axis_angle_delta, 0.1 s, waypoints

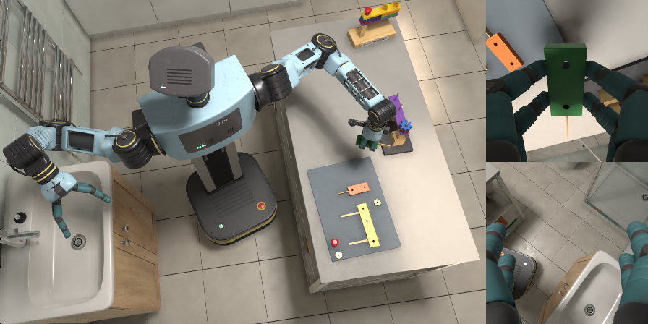R 219 -407 1356, 66 16 -73, 34 -93 10, 112, tips 19 -66 131, 19 66 131, -19 66 131, -19 -66 131. L 272 523 959, 1 -1 -100, -74 67 -1, 29, tips 18 21 130, 19 -24 131, -19 -23 131, -19 22 131. Base. Camera 668 -75 2379, -35 10 -93, 44 90 -7

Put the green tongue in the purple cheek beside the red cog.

right position: 0.0 0.0 0.0
left position: -3.2 6.8 4.4; rotation: 0.02 0.02 -1.00 21.8; gripper: 1.5; thumb: 0.0 -2.3 -1.0; index: 0.0 3.6 -1.8; middle: 0.0 3.5 -1.8; ring: 0.0 -3.4 -1.7
base: 0.0 0.0 0.0
